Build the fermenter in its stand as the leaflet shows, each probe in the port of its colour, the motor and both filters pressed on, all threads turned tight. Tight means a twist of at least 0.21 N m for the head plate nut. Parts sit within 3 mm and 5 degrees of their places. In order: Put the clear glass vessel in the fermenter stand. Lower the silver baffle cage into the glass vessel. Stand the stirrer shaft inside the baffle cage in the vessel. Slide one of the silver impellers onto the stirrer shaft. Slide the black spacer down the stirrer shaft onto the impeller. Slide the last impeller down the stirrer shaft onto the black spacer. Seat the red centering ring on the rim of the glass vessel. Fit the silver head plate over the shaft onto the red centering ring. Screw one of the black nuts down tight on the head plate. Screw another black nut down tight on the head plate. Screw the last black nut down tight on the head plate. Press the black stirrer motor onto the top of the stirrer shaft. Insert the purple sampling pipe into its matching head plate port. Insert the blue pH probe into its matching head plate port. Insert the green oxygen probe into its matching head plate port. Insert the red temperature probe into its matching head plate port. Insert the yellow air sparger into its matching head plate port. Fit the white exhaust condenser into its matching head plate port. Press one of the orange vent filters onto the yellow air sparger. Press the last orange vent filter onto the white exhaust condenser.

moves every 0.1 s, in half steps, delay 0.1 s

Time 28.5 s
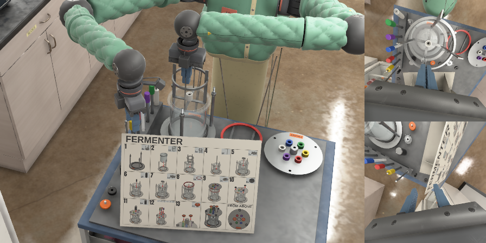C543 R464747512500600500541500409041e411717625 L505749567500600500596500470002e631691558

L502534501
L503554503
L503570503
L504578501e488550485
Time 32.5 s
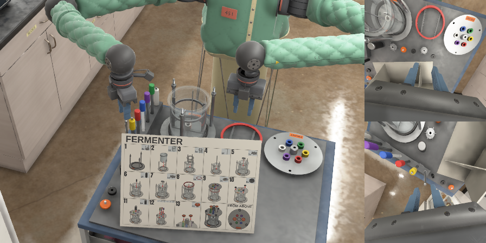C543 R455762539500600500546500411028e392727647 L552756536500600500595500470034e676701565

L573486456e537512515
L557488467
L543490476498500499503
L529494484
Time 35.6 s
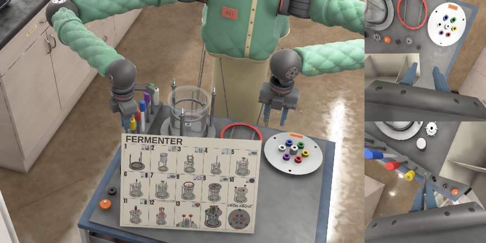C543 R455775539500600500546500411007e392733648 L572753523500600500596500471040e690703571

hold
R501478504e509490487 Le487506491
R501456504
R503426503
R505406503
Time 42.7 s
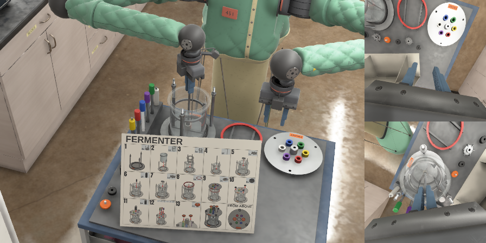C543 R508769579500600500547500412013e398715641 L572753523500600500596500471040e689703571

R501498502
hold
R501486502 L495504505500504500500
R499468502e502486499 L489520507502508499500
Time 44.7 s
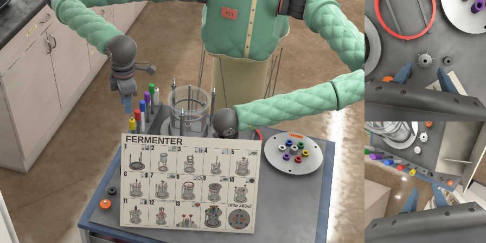C543 R453753534501600501532500405036e395713645 L545810533519597515565500424064e655727554

R435500442499504502503
R449500455498504501500e523506463
R464500466498504501500e521504470
R478498479
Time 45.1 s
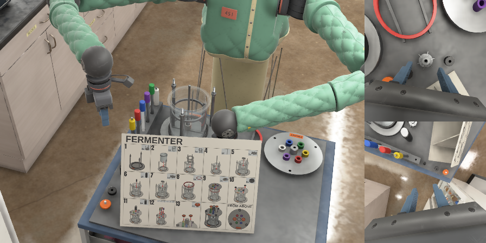C543 R440753523501600501529500404039e397713642 L545810533519597515565500424064e655727554

R489496490
R495496497
R500496500
L501498502
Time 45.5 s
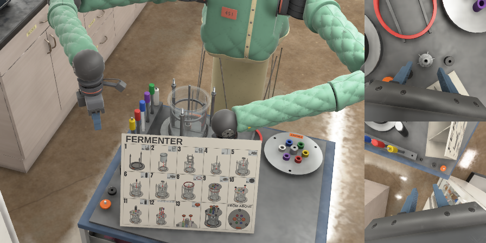C543 R435753520501600500528500404039e398713641 L545810533519597515565500424064e655727554

R504496501
hold
hold
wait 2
R507496502 L504496501
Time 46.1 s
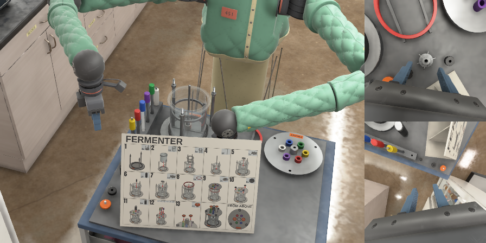C543 R436753519500600500528500404039e398713641 L544810533519597515565500424064e655727554

hold
hold
hold
L504510501500502500500
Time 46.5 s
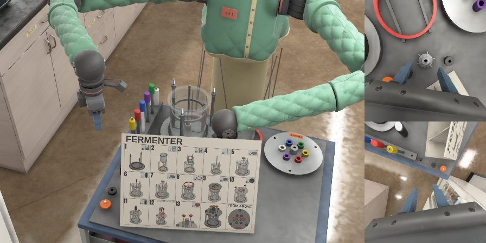C543 R436753519500600500528500404039e398713641 L545810533519597515565500424064e655727554

L504522501
L504532501
L502534501
L502530501
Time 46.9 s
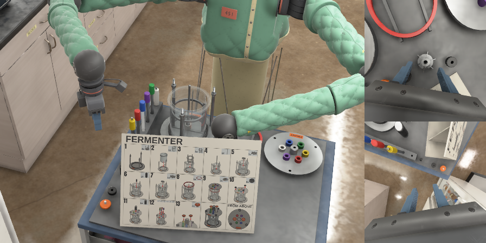C543 R436753519500600500528500404039e398713641 L545817533519597515564500423064e655731553

L502520501
L502508501
hold
hold
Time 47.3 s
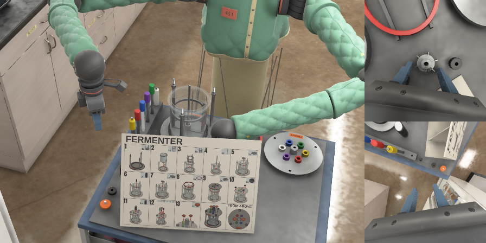C543 R436753519500600500528500404039e398713641 L545820533519597515564500423064e654733553

L502496501500500500460
L502498501500500500460
L502498501500500500460e487502497
L502498501500500500490
L502498501500500500490
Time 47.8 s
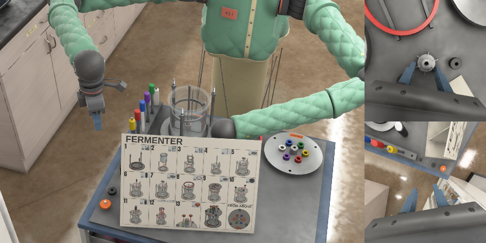C543 R436754519500600500528500404039e399714641 L545820533519597515564500423048e654732553

L502498501501500502490
hold
hold
hold
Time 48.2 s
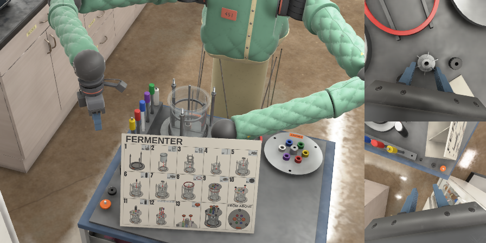C543 R436753519500600500528500404039e399714641 L545820533518597516564500423048e654732553

hold
L502478501
L503456503
L501428504
L498408507500502500500e490460501
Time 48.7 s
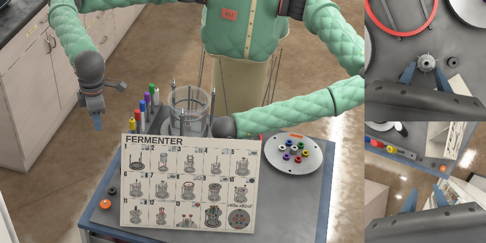C543 R436754519500600500528500404039e399714641 L545816533518597516564500423048e655730554

L485398521500512500500
L472404536499522498500
L459414550499530498500
L453424558500534500500e447468493
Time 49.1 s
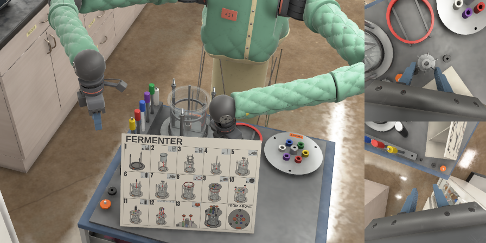C543 R436753519500600500528500404039e398714641 L542796537520597513557500418048e654720554

L450428561502538499500e443466494
L448426563502538499500e441468495
L450428563500538500500e441472497
L450428561501538502500e442472499
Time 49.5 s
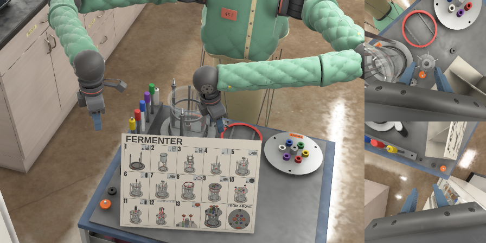C543 R436754519500600500528500404039e399714641 L530780550523597508532500405048e643711554

L450430563500538500500e436472500
L448430563500538500500e434472501
L446432564502538499500e433472503
L448434561502538499500
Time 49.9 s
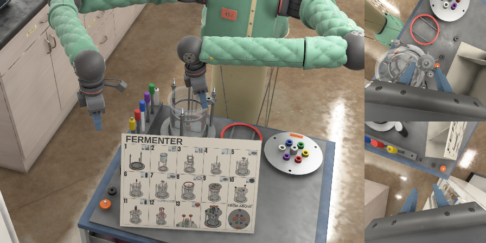C543 R436753519500600500528500404039e399714641 L517763565524597500500500400048e628700555

L450442561500538500500e432474507
L454456555500534500500e440448517
L469492541501524502500e454462514
L485524522501512502500
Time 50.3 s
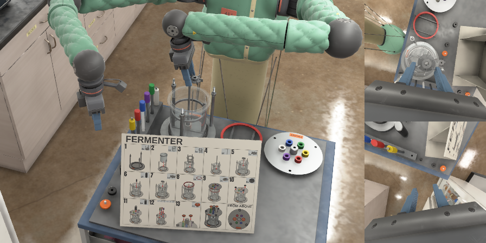C543 R436753519500600500528500404039e399714640 L507753577524597494476501403048e619692558

L496530509
L502522501500502500500
L502512501
L503504503
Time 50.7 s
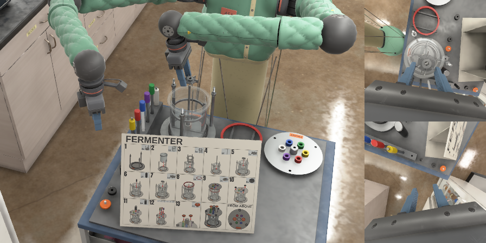C543 R436754519500600500528500404039e399714640 L505759579523597493470501405048e616692558

hold
hold
hold
hold
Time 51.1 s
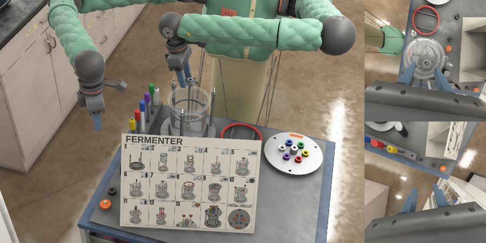C543 R436753520500600500528500404039e399714641 L505759580523597493470500405048e615692558

hold
hold
hold
L501498504500502500500
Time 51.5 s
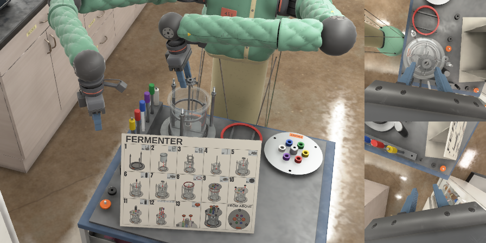C543 R436754519500600500528500404039e399714640 L505759579523597493470501405048e615692558

L501500504500504500500
L502502501
L502502501500504500500
L502502501
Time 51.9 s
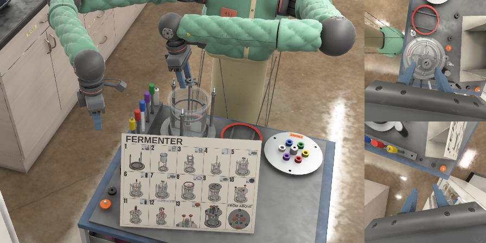C543 R436753519500600500528500404039e399714640 L505760579523597493468501405048e615693558

L503502503498502501500
L503506503
L503506503
L502508501
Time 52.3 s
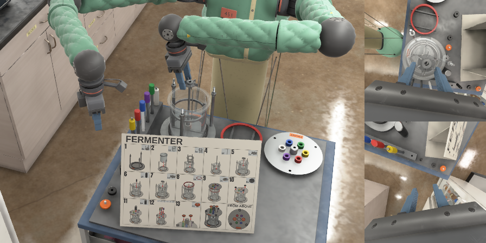C543 R436753519500600500528500404039e399714640 L505762580523597492466500406048e615694557

L502506501
hold
hold
L504518501
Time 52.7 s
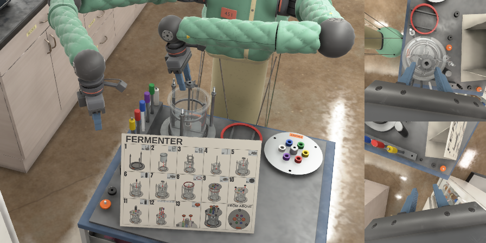C543 R436753519500600500528500404039e399714640 L505763580523597491466500406048e615694557

L504540501e494530491
L504562501e493538489
L504578501e490552486
L505584503e490558484
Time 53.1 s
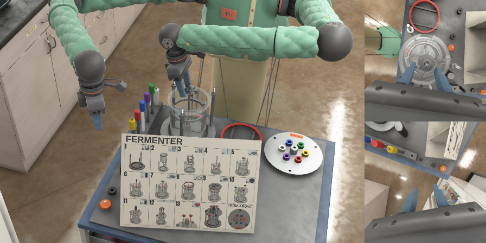C543 R436753519500600500528500404039e399714640 L505774580524597491466500406048e613700556

L505582503e490556486
L505572503e491552488
L505562503e491546490
L502544501e492538492
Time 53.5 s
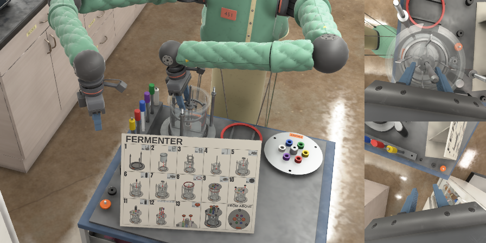C543 R436753519500600500528500404039e399714640 L505788579524597491466500406048e612706554

L503528503e495528495
L503516503
hold
hold
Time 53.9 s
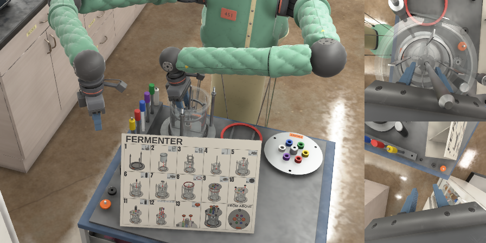C543 R436753519500600500528500404039e399714640 L505793580523597492466500406048e611710554

hold
L502496501
hold
hold
hold
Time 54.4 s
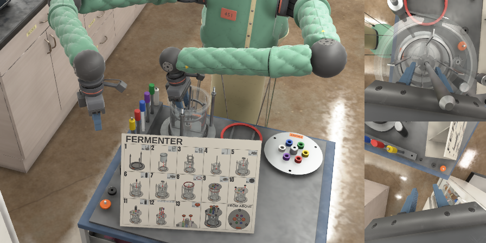C543 R436754519500600500528500404039e399714640 L505793579523597492466500406048e612710553

hold
L503498503500500500510
hold
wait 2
R507500502501500498500 L502492501
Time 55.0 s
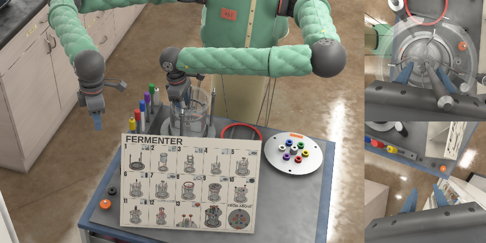C543 R436753519500600500528500404039e399714640 L505793580523597492466500406058e612710553

R518510508504496491500 L502476501
R533524516507488480500 L502454501
R552540524512480466500 L503424503
R561554530516478459497 L505402503e509456510
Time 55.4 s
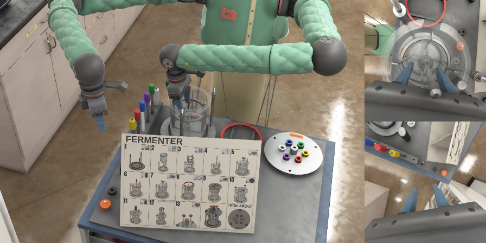C543 R441758521511599504534500406039e398720640 L505786579523597492466500406058e613705554

R557572527517480463500 L512392499501500502500e520452511
R542586520515484471500 L530398496501500504497e539464508
R523596510509492485500 L565432489503500505500e573484504
R511598503 L594460482504500507497e604500502
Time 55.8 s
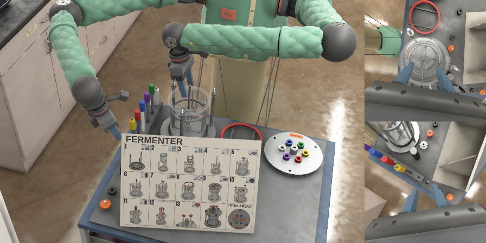C543 R451775526534592518547500411036e398733638 L510765579521597492466500406055e625695557

R507594502 L606476479502500508500e616514503
R503586503 L610480480502500508500e620520508
R499568502 L607484481504500507500e618522515
R499550502 L605484481504500507495e619526521
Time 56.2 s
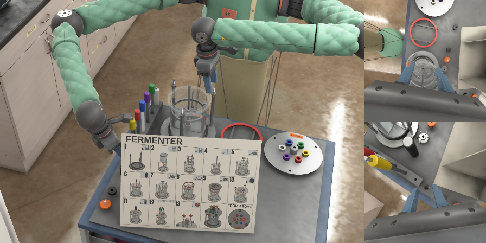C543 R452794526534592519547500412036e398739639 L530760574516599494466500406052e646696558

R501532502 L603486482502500508500e616528526
R502516501 L604484479502500508497e616530532
R502508501 L606484479503500510500e616532540
L606484479504500509500e611534546
